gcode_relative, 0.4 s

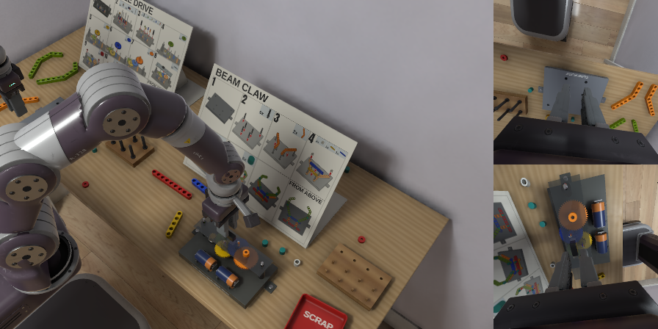R 388 -350 119, 0 0 -100, -100 2 0, 18. L 291 299 156, 0 0 -100, -1 100 0, 23. Base. Camera -15 -738 1029, 49 40 -78, 64 -77 0

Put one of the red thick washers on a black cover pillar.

T1 G91 G1 X-16.0 Y74.1 Z21.9 A-0.1 B0.0 C-14.3 S32.1
T2 G91 G1 X-0.3 Y0.3 Z0.0
